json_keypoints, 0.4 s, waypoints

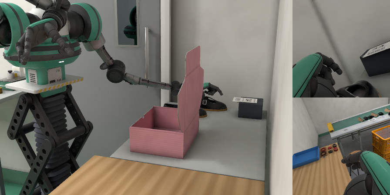R 425 -377 418, 72 -30 -62, -35 -94 5, 96, tips 15 -12 123, 21 106 124, 4 106 125, -13 107 122, -28 104 102. L 518 652 53, 69 27 -67, -51 -48 -72, 38, tips 15 -11 124, 15 -83 126, 7 -43 74, -10 -41 66, -21 -39 59. Base. Camera 1084 -966 531, -51 82 -27, 85 52 -1
{"right": {"points": [338.3, -341.4, 493.1, 445.1, -323.0, 415.5, 404.9, -431.7, 421.2], "thumb": [14.9, -12.0, 123.1], "index": [21.1, 105.7, 124.2], "middle": [3.9, 106.3, 125.3], "ring": [-12.5, 106.7, 121.6], "little": [-28.1, 104.4, 102.2]}, "left": {"points": [435.1, 619.8, 133.5, 503.7, 638.2, 32.5, 533.0, 665.6, 73.9], "thumb": [14.5, -10.6, 124.1], "index": [15.2, -83.0, 125.5], "middle": [6.6, -43.4, 74.3], "ring": [-9.6, -40.5, 66.2], "little": [-21.5, -39.0, 59.2]}, "base": [0.0, 0.0, 0.000]}

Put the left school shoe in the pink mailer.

{"right": {"points": [338.4, -341.6, 493.1, 445.2, -323.2, 415.5, 405.0, -431.8, 421.2]}, "left": {"points": [392.5, 607.6, 161.3, 447.7, 620.3, 51.7, 480.8, 651.0, 86.9], "thumb": [15.2, -10.8, 124.1], "index": [15.3, -82.5, 125.6], "middle": [6.6, -43.4, 74.4], "ring": [-9.6, -40.6, 66.3], "little": [-21.3, -39.0, 59.3]}, "base": [0.1, 0.0, 0.000]}
